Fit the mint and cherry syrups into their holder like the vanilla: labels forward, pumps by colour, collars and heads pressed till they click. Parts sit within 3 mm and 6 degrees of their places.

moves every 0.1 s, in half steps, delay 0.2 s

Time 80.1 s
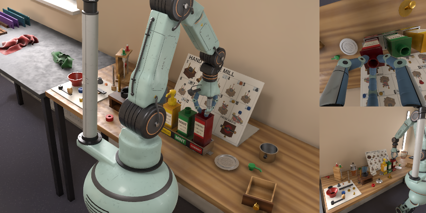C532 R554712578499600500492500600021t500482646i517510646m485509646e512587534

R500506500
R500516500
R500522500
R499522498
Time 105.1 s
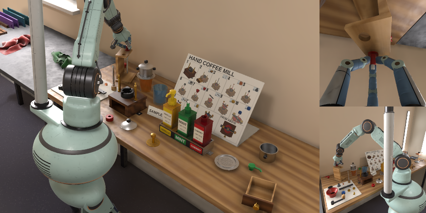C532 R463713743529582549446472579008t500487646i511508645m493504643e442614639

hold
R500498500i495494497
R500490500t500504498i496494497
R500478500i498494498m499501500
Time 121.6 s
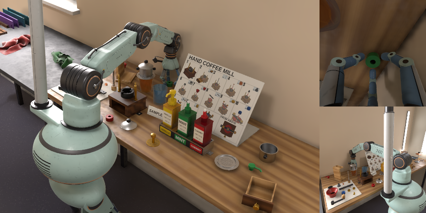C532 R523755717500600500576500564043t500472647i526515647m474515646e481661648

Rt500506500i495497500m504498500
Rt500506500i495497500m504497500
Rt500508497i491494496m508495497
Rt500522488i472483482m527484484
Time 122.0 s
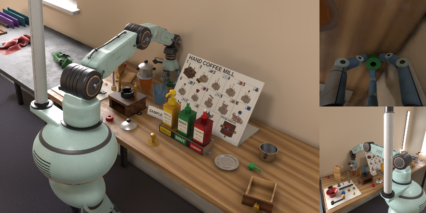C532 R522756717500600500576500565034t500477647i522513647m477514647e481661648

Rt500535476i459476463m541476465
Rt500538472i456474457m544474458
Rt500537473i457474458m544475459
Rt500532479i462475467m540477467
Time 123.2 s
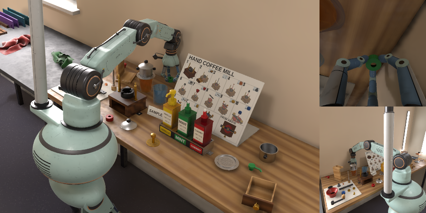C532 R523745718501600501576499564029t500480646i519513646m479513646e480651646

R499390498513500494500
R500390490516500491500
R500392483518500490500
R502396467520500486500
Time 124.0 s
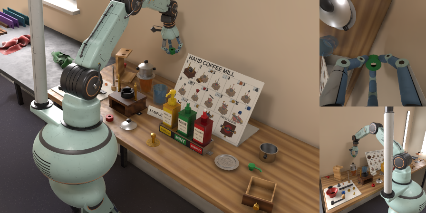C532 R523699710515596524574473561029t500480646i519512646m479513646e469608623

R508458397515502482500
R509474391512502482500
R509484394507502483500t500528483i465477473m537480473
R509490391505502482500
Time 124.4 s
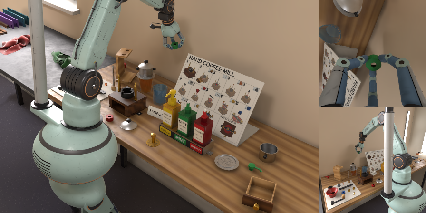C532 R526688690527589536570456556029t500480646i519512646m479513646e460593602

R511492390503502483500t500531480i462476468m540478468
R512494392498504487500t500533478i460475464m541477464
R511494390494504487500t500536475i457474459m544475459
R511492390490504490500
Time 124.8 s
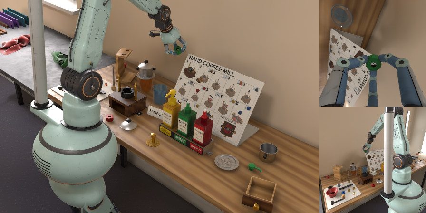C532 R529685666539583539565445553029t500480646i520512646m479513646e451586588

R512492392488504494500m543475460
R514492390485506493500
R512492392485506496500
R514492398481504504500
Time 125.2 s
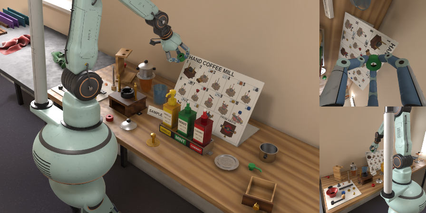C532 R531683642546582533562443554028t500481646i520512646m480513645e442583578

R515492402476504514500
R514496415476504524500
R515498424477504530500
R514502432480502534500
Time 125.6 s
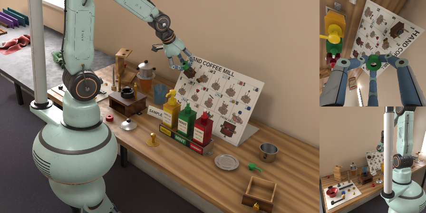C532 R534682619543588520566455560028t500481646i519512646m480513645e439583576

R511508436481500535500
R513516438482500534500
R514524439487502534500
R511534449492502527500
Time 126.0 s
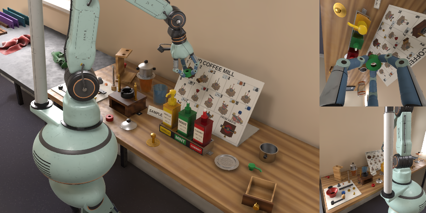C532 R535683606523597508574478564028t500481646i519512646m480513645e446584578

R507540461494500519500t500534477i459475462m542476463
R504540475495500511500t500529482i463477470m538479471
R502534489499500506500t500526485i467479475m534481476
R499518496
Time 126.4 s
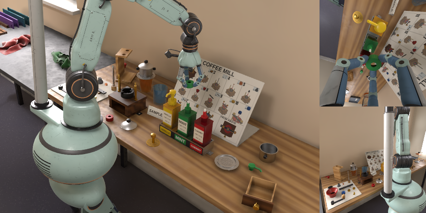C532 R537690594503600501576497564028t500481646i520512646m480513645e459587579

R499506498
hold
hold
R503508500
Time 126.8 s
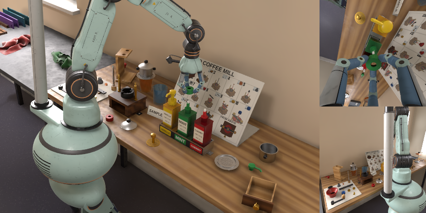C532 R537695593500600501576500564029t500480646i520512646m479513646e463588580

R502518499
R500530500
R500536500
R500540500
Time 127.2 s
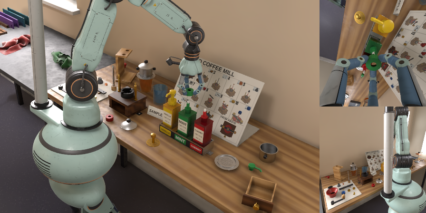C532 R537698592500600500576500564029t500480646i520512646m479513646e465589580

R500542500
R500538500
R500536500
R500534500
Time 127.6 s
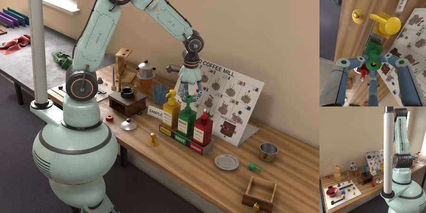C532 R537706593500600500576500564029t500480646i520512646m479513646e468590581

R500532500
R500528500
R500524500
R500520500
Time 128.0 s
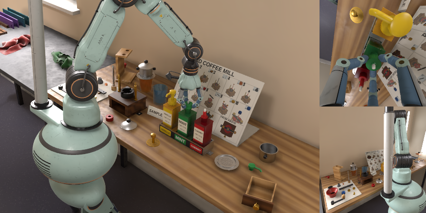C532 R537714593500600500576500564029t500480646i520512646m479513646e474593582

R500516500
R498514501
R498516501
R500520500t500529482i462478470m538478470
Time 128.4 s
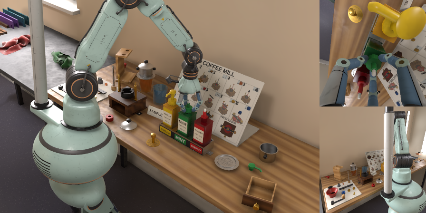C532 R537717593500600501576499564029t500480646i520512646m479513645e476594582

R500522500498500501500t500533478i459476464m541476465
R498522501t500536474i457475459m542474461
R498520501m542474462
R500510500i457475460
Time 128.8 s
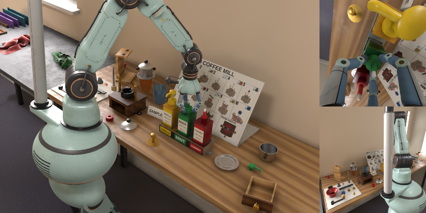C532 R537718593501600500576499564028t500481645i519512645m480513645e476594583

R500500500
R500490500
R500482500
R500482500
hold
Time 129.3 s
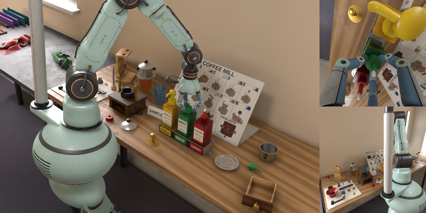C532 R537717593500600500576500565028t500481645i519513645m479512645e475594582

hold
Ri458473460m544476461
hold
R499502498
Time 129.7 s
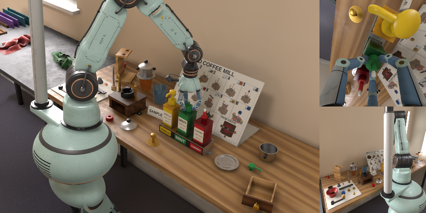C532 R537716593500600500576500564028t500481645i519513645m479512645e475593582

R500508500t500528483i465478473m536480474
R500508500t500510496i486492494m514492494
R498504501t500499500i500501500m499500500
Rt500497500i502502500m497501500
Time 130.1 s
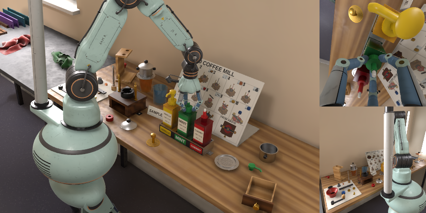C532 R538717593500600500576500564029t500481645i520512646m479513645e475594582

Rt500496500i503502500m496502500
R500500500t500489500i508504500m493504500
Rt500488500
Rt500492500m497502500
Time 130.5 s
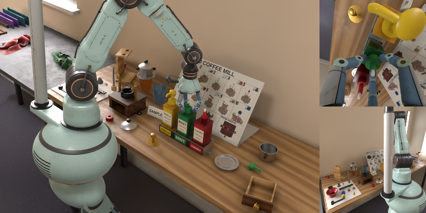C532 R537717593500600500576500564040t500474646i523515646m474515646e475594583

Ri502501500
R500498500i501500500
R500484500t500501501
R500464500
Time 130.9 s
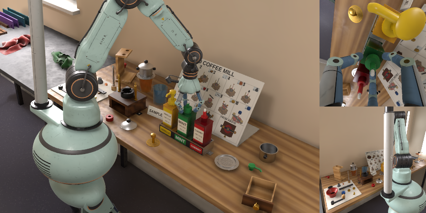C532 R537717593500600500576500564052t500466646i529517647m471517646e476594583

R500442500
R498430501500500497500
R496430505504500488500
R494440512507500475500
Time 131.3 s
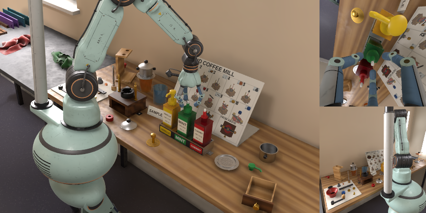C532 R537708593501600500576500564051t500467647i529517647m471517646e471591582

R491454518509498467500
R490470524509498467500
R490478531510498466500
R489484537513498466500
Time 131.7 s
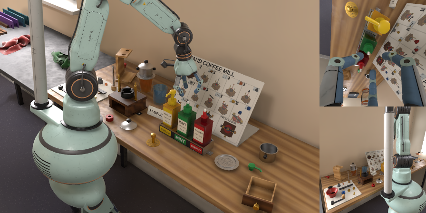C532 R536695597523597506573479565051t500467647i529517647m471517646e452585578

R486486546515496470500
R483490556516496474500
R485494559513496481500
R486498556510496486500
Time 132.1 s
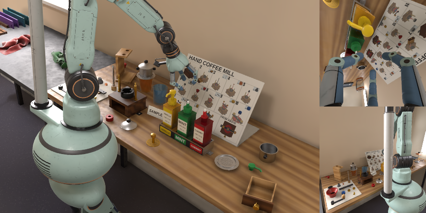C532 R534692605542590515566459563051t500467647i529517647m471517646e443583577

R488502545506498491500
R491502533504500495500
R495502521
hold
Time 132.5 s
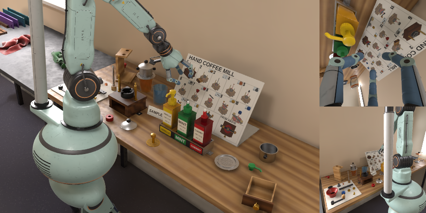C532 R531692617550584522560448561051t500467647i529517647m471517646e440583576

hold
hold
B498498500
B492492500
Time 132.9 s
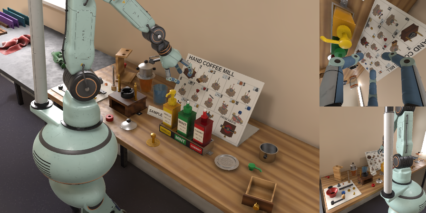C532 R531692618550584522560448561051t500467647i529517647m471517646e440583576

B483484500
R500498493 B475476501
B469472501
B466469501
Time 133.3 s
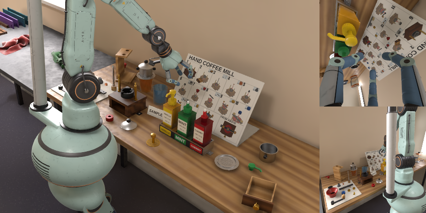C532 R531692610550584522560448561051t500467647i529517647m471517646e440583567

B467470501
B472473501
B477478500
B484486500
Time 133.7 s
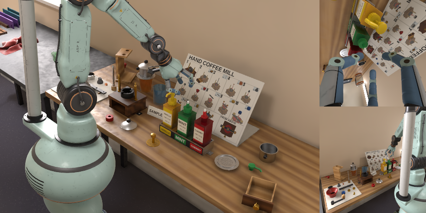C532 R531692590550584522560448561051t500467647i529517647m471517646e439583548

B493494500
hold
hold
hold
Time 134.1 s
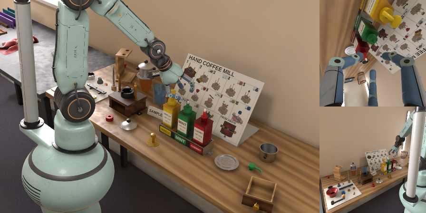C532 R530691584550584522560448561051t500467647i529517647m471517646e439583542

hold
hold
hold
hold
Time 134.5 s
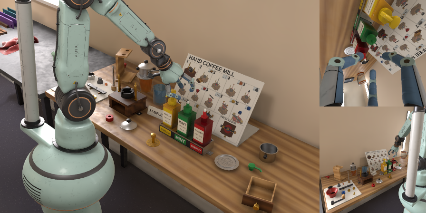C532 R531692585550584522560448561051t500467647i529517647m471517646e439583543

R498482504
R492466510
R479466526500498500500
R464476547501498502500
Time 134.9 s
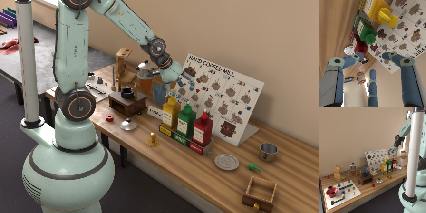C532 R530688586550584522560448561051t500467647i529517647m471517646e437582541

R452502565505496504500
R446528574510494508500
R443546576512492511500
R444552573513490515500
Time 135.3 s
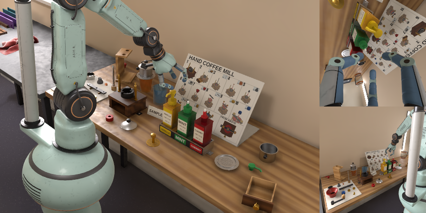C532 R522687596548584525559448561051t500467647i529517647m471517646e434582539

R439556566511490519500
R434558563505492521500
R428558557499492520500
R422556552496492519500
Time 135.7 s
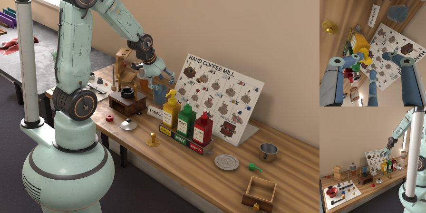C532 R507700613535587534562451561051t500467647i529517647m471517646e443583547

R416556544496492519500
R415554535494492519500
R411554530493494517500
R408552525490494517500
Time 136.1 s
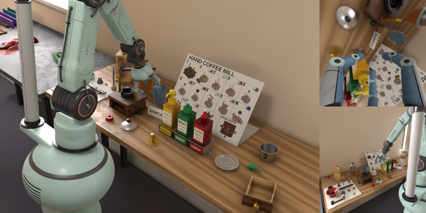C532 R492710622522592533564461566051t500467647i529517647m471517646e447585554

R409552519485494517500
R413552514479494519500
R417554514475496517500
R423558515473496514500
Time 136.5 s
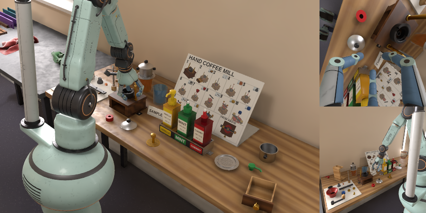C532 R470723626508597522566479572051t500467647i529517647m471517646e449589568

R430564512475496510500
R438568509482498505500
R453566506488498504500
R469560504491498501500
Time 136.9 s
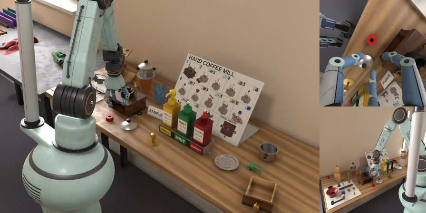C532 R454737629501600504565496576051t500467647i529517647m471517646e447598585

R484546501
R493534500
R497518499
hold
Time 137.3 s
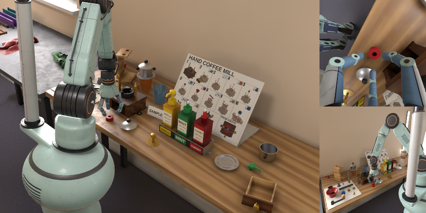C532 R449748629500600500564500577051t500467647i529517647m471517646e447605595

hold
hold
R499508506
R497516509
R496524508
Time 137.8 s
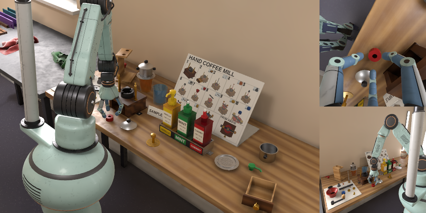C532 R449749629500600500564500577051t500467647i529517647m471517646e447606596

R498526504t500506500i496497500m503498501
R499524503
R500516500t500506500m504498500
R500508500t500506500i496498500m505497500
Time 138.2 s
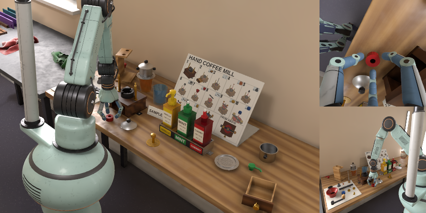C532 R448754631500600500564500577045t500471647i527515647m473516647e447610600

Rt500505500i496498500m505497500
R500500500t500506500i496498500m504497500
Rt500506500i496498500m505497500
Rt500508497i491495496m510494496
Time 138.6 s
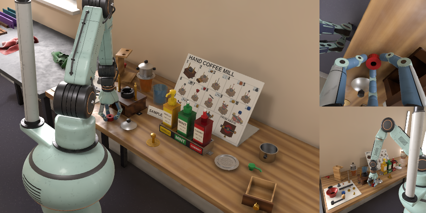C532 R448756631500600500564500577034t500477647i523513647m477513647e447611601

Rt500522488i472483483m529483482
Rt500534476i458476464m542475463
Rt500537473i456475459m544474458
Rt500535474i456476460
Rt500534476
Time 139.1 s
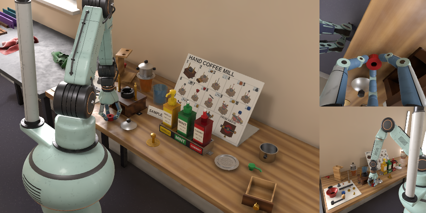C532 R448756631500600500564500577029t500481645i521511645m479513646e447611601

Rt500533477m544473458
R500490500i456477461
R500478500
R502462499
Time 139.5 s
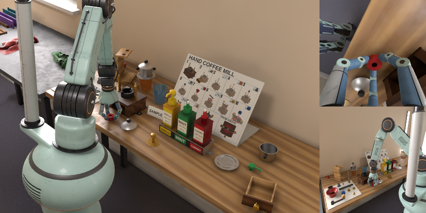C532 R448756631500600500564500577028t500482645i521511645m479514646e447611601

R503446498501500502500
R508428494506500501500
R513414491510500500500
R521408485515500497500
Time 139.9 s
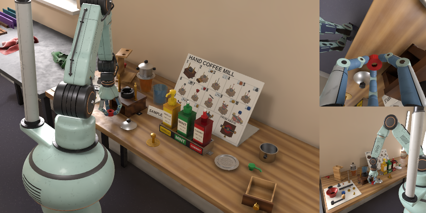C532 R449745630500600502564499577028t500482645i521511645m479514646e446602591

R532408480519500496500i455478461
R542416476523500494500
R551424472526500492500
R561432465521500488500
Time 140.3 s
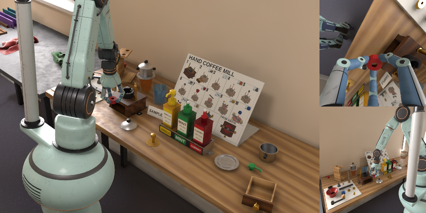C532 R455725627502599515564488576028t500482645i521512645m479513646e445589568

R569440462517502486500
R576450459511502485500
R583458458506502484500
R584464456500502483500
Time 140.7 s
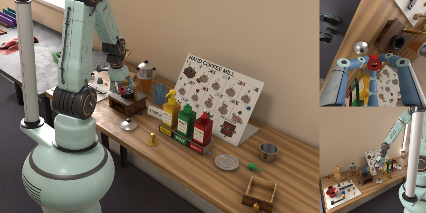C532 R469711620510595530563470572028t500482645i521512645m479513646e441583548

R589468456499504484500
R592468454497504482500
R590470455497504482500
R589470453496504483500t500532478i455478460m545474457
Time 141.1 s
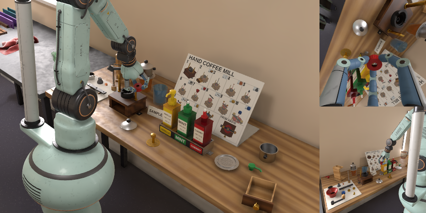C532 R488703610522592531560462571028t500482645i521512645m479513646e437582541

R589470453494504485500
R589470456494504485500
R590470455493504486500
R590470455489502491500
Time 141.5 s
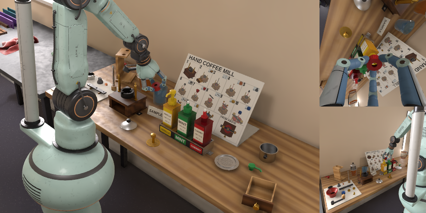C532 R507696600533590529557457570028t500482644i520512645m479513646e436582540

R591470456484502499500
R586474460481504511500
R581478463479504522500
R574484466481502528500
